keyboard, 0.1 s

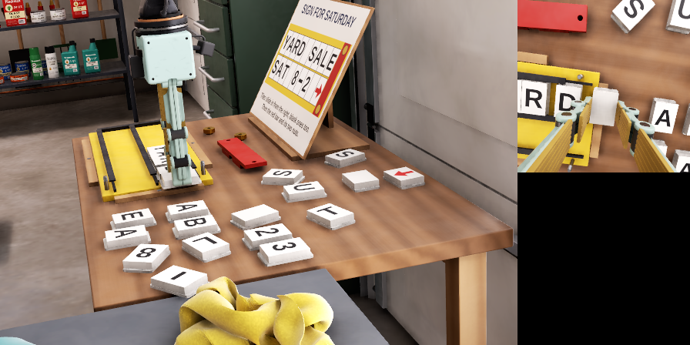R -178 407 1345, 0 100 0, 25 0 -97, 43. Camera 456, -3 30 95, 100 9 0

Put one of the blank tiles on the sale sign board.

> f1 w1 x10
